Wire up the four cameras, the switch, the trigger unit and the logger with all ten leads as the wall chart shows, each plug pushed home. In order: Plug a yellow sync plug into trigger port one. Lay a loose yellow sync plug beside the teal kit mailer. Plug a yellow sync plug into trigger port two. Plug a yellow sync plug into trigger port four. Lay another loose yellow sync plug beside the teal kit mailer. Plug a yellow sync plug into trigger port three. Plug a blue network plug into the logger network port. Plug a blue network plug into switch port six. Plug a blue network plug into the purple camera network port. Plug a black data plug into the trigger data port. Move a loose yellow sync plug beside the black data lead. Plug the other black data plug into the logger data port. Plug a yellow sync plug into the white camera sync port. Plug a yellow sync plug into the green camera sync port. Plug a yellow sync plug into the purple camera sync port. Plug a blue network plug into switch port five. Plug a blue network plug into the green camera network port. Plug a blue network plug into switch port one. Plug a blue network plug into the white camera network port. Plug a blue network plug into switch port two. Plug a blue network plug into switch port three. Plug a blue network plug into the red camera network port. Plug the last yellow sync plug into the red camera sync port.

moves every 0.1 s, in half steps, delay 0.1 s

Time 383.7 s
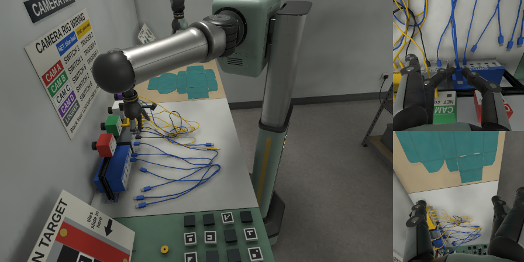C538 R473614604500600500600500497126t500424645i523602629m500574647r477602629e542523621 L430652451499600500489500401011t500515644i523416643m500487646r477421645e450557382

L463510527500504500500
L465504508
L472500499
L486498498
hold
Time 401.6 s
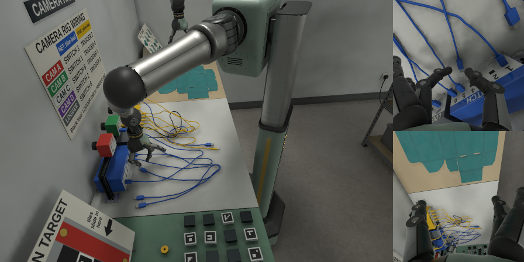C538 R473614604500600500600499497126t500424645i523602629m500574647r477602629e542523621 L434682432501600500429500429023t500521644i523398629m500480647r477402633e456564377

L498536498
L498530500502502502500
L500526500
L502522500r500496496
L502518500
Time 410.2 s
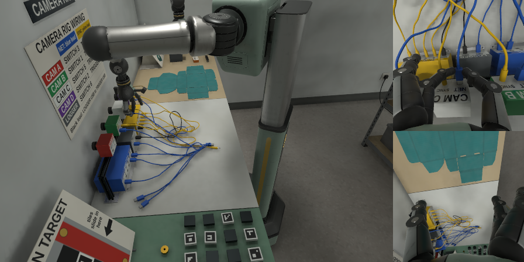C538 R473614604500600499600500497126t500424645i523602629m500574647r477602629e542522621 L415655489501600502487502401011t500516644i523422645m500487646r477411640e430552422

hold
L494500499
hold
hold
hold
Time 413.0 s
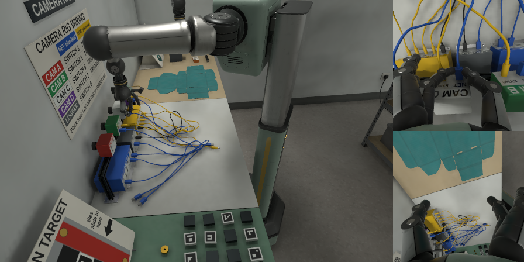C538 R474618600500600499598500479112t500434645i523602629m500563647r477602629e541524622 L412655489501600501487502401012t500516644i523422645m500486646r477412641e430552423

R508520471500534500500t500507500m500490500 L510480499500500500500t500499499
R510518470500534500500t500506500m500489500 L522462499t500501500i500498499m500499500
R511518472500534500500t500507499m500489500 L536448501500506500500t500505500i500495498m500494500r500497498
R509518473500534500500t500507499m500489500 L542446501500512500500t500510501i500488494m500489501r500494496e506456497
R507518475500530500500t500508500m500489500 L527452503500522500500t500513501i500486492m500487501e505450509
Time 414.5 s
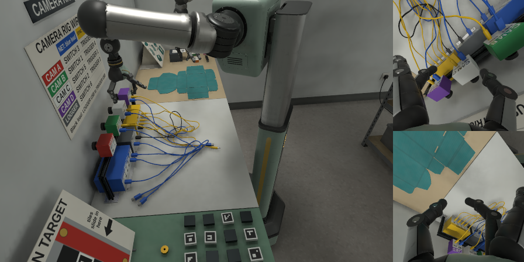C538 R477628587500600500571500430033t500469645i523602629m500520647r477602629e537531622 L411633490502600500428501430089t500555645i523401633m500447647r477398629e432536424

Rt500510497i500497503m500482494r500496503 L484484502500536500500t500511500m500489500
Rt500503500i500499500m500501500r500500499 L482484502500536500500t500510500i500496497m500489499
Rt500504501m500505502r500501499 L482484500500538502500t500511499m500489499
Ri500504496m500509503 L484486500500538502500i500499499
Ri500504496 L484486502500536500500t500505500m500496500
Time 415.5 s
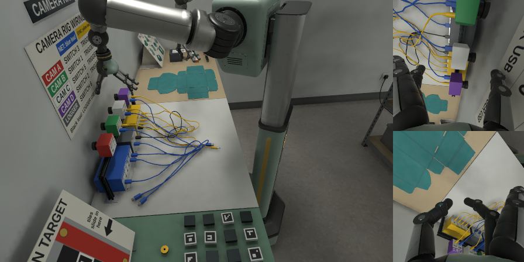C538 R477628588500600500571500430022t500479645i523599633m500519647r477602629e537531622 L400625492501600500400501494126t500576645i523399631m500426646r477398629e433529429

L480484502500536502500e502488520
L480484502500536502500t500506497e500498516
Ri500504496 L476484503500538502500t500510496e500498516
L474484503500538502500t500514494
L472482503500538504500t500518493
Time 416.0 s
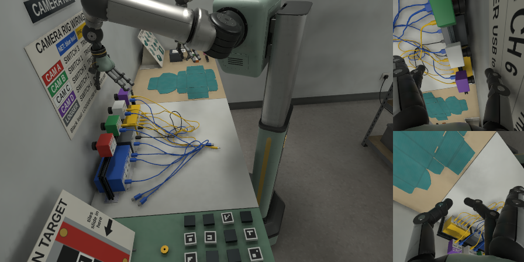C538 R477628587500600500571500430022t500479645i523598633m500519647r477602629e537531622 L396622492502600499404502528120t500564649i523399631m500426646r477398629e434526433

Ri500504496 L470482504502536504500t500522491
L467480506502536504500t500526489
L465482506502536504500t500529488
L461480507503534506500t500532486
Ri500504496 L453476510502536502500t500532484
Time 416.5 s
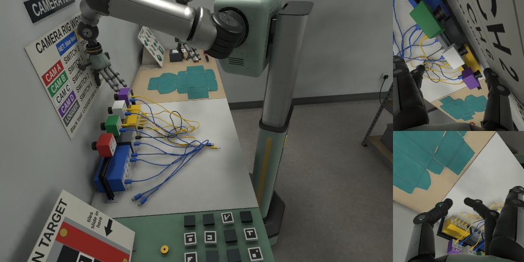C538 R478627587500600500571500430022t500479645i523598633m500519647r477602629e537531622 L393619491501600499419501559119t500563649i523399631m500426646r477398629e435524435

L446476507496536497500t500530484
L491512495498500498500t500530483 B500500500
Lt500531482
Ri500504496 Lt500531481
hold
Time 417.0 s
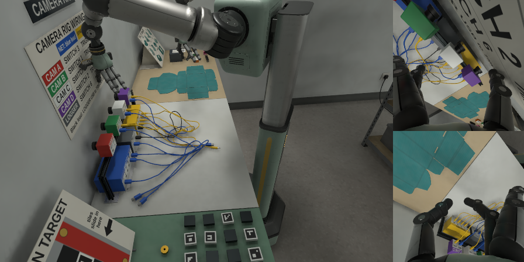C538 R478628588500600500571500430022t500479645i523598634m500519647r477602629e537531622 L394619493497600503424495565126t500573646i523399631m500426646r477397629e435524431

hold
L484500502
L484500502t500523486
Ri500504497 L486500502t500522487
L488500500
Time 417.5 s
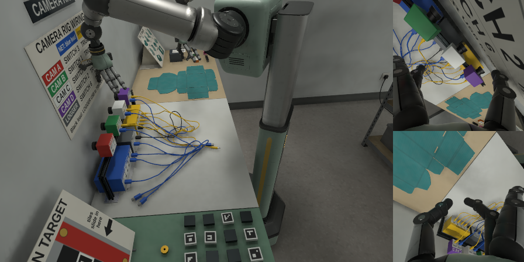C538 R478628587500600500571500430022t500479645i523597634m500519647r477602629e537531622 L395619492498600502425497567126t500576644i523399631m500426646r477397629e435524432

L490500499t500520488
Ri500504496 Lt500519489
L492498501t500517490
Ri500504497 L494498499
Ri500503498 L496498499t500516491
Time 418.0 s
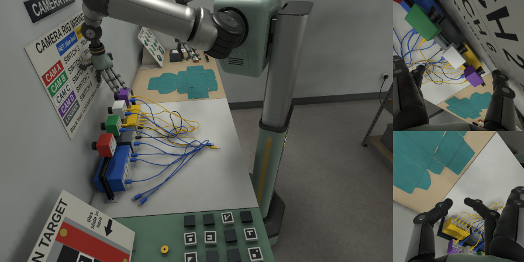C538 R478628587500600500571500430022t500479645i523599632m500519647r477602629e537531622 L395619492499600502425498566126t500578643i523399631m500426646r477397629e435524431

Ri500503497 L514496496t500515492
R502498498 L533496494t500513493
Ri500502498 L548494484t500508495
L557494471t500493504
L554492449500494500500t500487507
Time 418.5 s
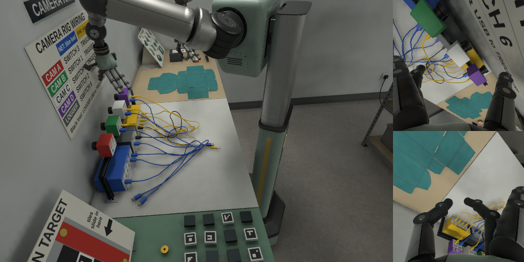C538 R477628588500600500571500430022t500479645i523600631m500519647r477602629e537531622 L401619490498600502424497565126t500591637i523399631m500426646r477397629e436523426

L546494432500494498500t500487507
L536494421500494498500t500491504e523502429
L534496415e527504426
L534496415498496498500
L534494415498496498500
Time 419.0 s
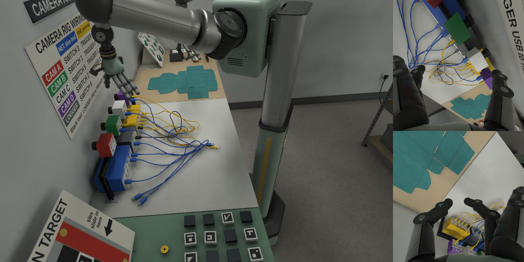C538 R477627587500600500571500430022t500479645i523601631m500519647r477602629e537531622 L412617472498600502421497561126t500576644i523399631m500426646r477397629e442524406

L534494417498496498500
L536494417498496498500
L533496421498496498500
L528496430500496498500e537528445
L524496447e533514460
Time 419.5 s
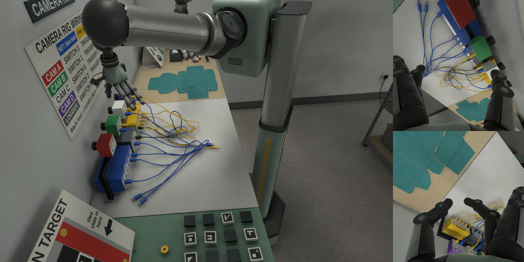C538 R477628587500600500571500430022t500479645i523601631m500519647r477602629e537531622 L421616450499600501419499558126t500576645i523399631m500426646r477397629e453531384

L518496466498498500500e523500477
L510496483e509494495
hold
hold
hold
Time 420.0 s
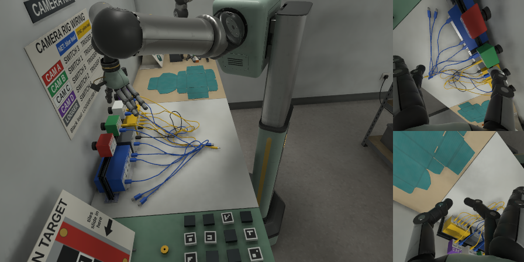C538 R477628587500600500571500430022t500479645i523601631m500519647r477602629e537531622 L424616441499600500418499557126t500576645i523399631m500426646r477397629e459534378

B500500501
B500500504
B499500511
B498500519
B497501526
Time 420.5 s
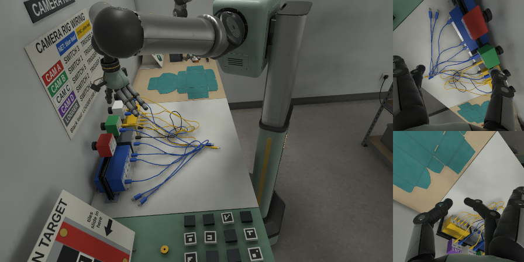C538 R476628586500600500572500431022t500479645i523601631m500519647r477602629e535531622 L425616439499600500417500556126t500576645i523399631m500426646r477397629e461533376

B496501534
B495501541
B494501547
B493501554
B493501559
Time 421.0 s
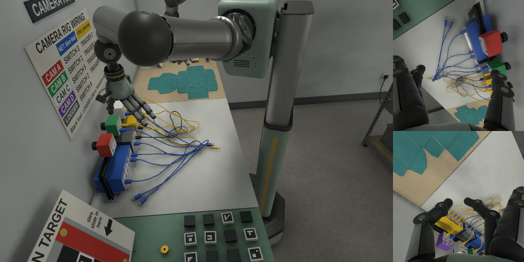C538 R466628575500600500580500440022t500479645i523601631m500519647r477602629e519531616 L433616423500600500411500546126t500576645i523399631m500426646r477397629e478533363

B493501565
B492501570
B491501574
B491501577
B491501580
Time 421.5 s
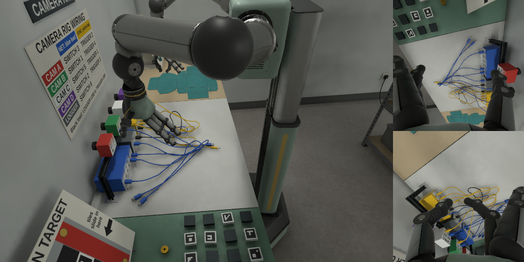C538 R451628548500600500592500460022t500479645i523601631m500519647r477602629e491531600 L455616393500600500403500523126t500576645i523399631m500426646r477397629e515533345

B490501582
B490501584
B490501583
B490501582
B490501581
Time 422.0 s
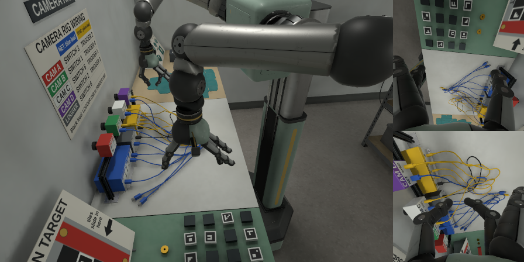C538 R441628510500600500600500490022t500479645i523601631m500519647r477602629e463531572 L492616363499600500400499492126t500576645i523399631m500426646r477397629e565533336

B491501582
B491501579
B491501575
B492501571
B493501567
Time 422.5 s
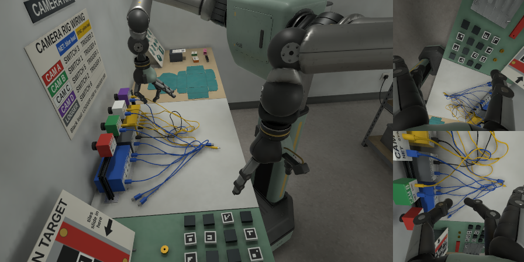C538 R444628468500600500597500523022t500479645i523601631m500519647r477602629e446531537 L541616346499600500408499460126t500576645i523399631m500426646r477397629e613533342

B493501561
B493501557
B494501550
L500498504 B495501544
B495500537
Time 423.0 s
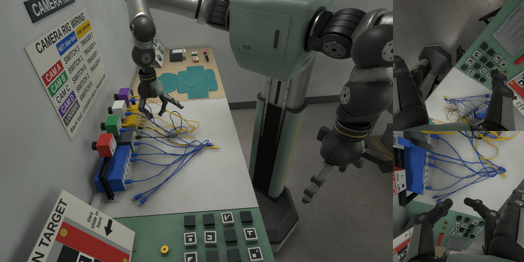C538 R454627441500600500589500545022t500479645i523601631m500519647r477602629e440531509 L575616344500600500420499440126t500576645i523399631m500426646r477397629e647533356

B496500530
B498500522
B499500514
B499500507
hold
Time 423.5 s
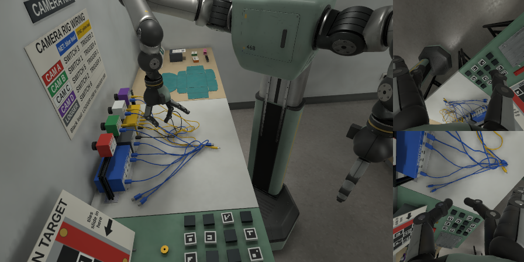C538 R461627430500600500584500554022t500479645i523601631m500519647r477602629e440531496 L591616345499600500426499433126t500576645i523399631m500426646r477397629e661533365

hold
R512514515500490500500
R526530527500480500500
R537544538500472500500
R541552541498466500500
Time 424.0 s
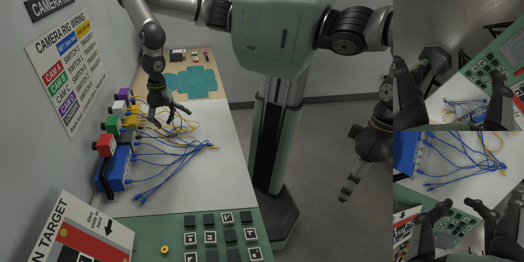C538 R463631432500600501580500560022t500479645i523601631m500519647r477602629e439533496 L592616345500600500426499432126t500576645i523399631m500426646r477397629e661533365

R544558545498464500500
R546558547500462500500
R546558547500462500500e495526493
R548558546500462500500
R548558546500464500500
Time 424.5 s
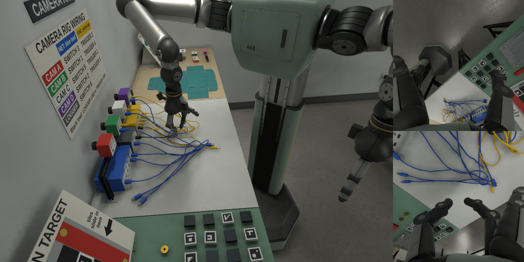C538 R474645442500600500558500581022t500479645i523601630m500519647r477602629e437540496 L591616346500600500426499432126t500576645i523399631m500426646r477397629e661533365

R546558547500464500500e495552489
R546558547500462500500e493562495
R546558547500462500500
R546560549500462500500e499568492
R546558547498464500500e502578502
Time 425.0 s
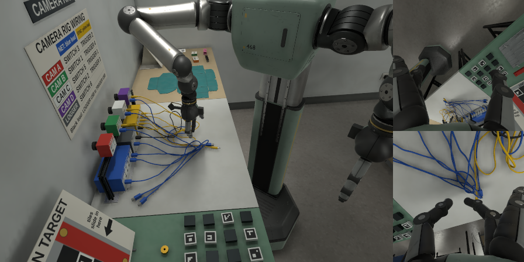C538 R488662455500600501523500597022t500479645i523601630m500519647r477602629e436554492 L591616346500600499426499432126t500576645i523399631m500426646r477397629e661533365

R546558547498464498500e508570499
R546556547500464500500e506570499
R541552541500466500500e513572504
R539546537500470500500
R528536529500478500500
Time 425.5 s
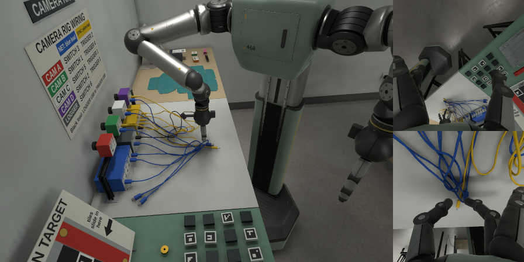C538 R500678467500600500489500599022t500479645i523601630m500519647r477602629e438574492 L591616345500600499426499432126t500576645i523399631m500426646r477397629e661533365

R519524520498486500500
R511512511498492500500
R503502506
hold
hold
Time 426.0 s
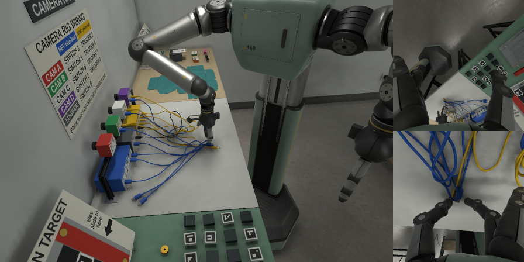C538 R505684472499600500477500597022t500479645i523601630m500519647r477602629e440580491 L592616346500600500426499432126t500576645i523399631m500426646r477397629e661533365

hold
R521500509500498498500t500497500m500503500
R540504517500494498500t500496500m500504500e516532480
R543516521e521550489
R535528520502496500500e520550498
